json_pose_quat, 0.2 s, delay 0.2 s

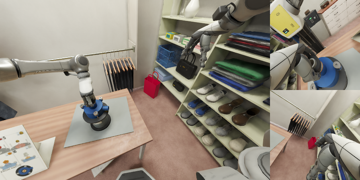R 499 -324 527, 0 0 -100, 100 0 0, 104, tips 9 -10 133, 25 112 135, 7 113 135, -11 113 131. L 540 217 265, 1 -1 -100, 97 25 0, 46, tips 14 -20 133, 27 -83 135, 6 -81 135, -11 -47 61. Base. Camera 139 -12 700, 73 -10 -68, -13 -99 0
{"right": {"position": [0.499, -0.324, 0.527], "rotation": [0.001, -0.707, -0.707, 0.001], "gripper": 0.104, "thumb": [0.009, -0.010, 0.133], "index": [0.025, 0.112, 0.135], "middle": [0.007, 0.113, 0.135], "ring": [-0.011, 0.113, 0.131]}, "left": {"position": [0.540, 0.217, 0.265], "rotation": [0.007, 0.613, 0.790, -0.004], "gripper": 0.046, "thumb": [0.014, -0.020, 0.133], "index": [0.027, -0.083, 0.135], "middle": [0.006, -0.081, 0.135], "ring": [-0.011, -0.047, 0.061]}, "base": [0.000, 0.000, 0.000]}

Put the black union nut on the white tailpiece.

{"right": {"rotation": [0.002, -0.707, -0.707, 0.000]}, "left": {"position": [0.541, 0.215, 0.265], "rotation": [0.001, 0.902, 0.432, 0.001], "middle": [0.006, -0.080, 0.135]}}
